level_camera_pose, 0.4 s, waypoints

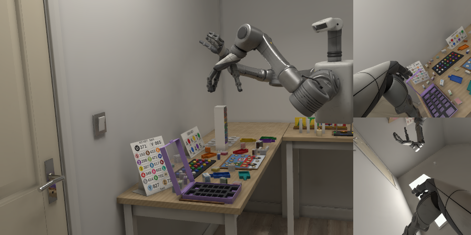R 157 -59 2239, -84 -52 -15, 29 -21 -93, 104, tips 9 -10 133, 25 112 135, 6 113 135, -11 113 131. L 194 154 1641, 0 100 0, 87 0 -49, 104, tips 9 10 133, 25 -112 135, 7 -113 135, -11 -113 131. Base. Camera 609, -1 16 99, 100 6 0
R539485810416448485529479407104t500500500i500500500m500500500r500500500 L548539660500600500587500451104t500500500i500500500m500500500r500500500 B500500500

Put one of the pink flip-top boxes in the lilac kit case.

R532503833400494501503435424104
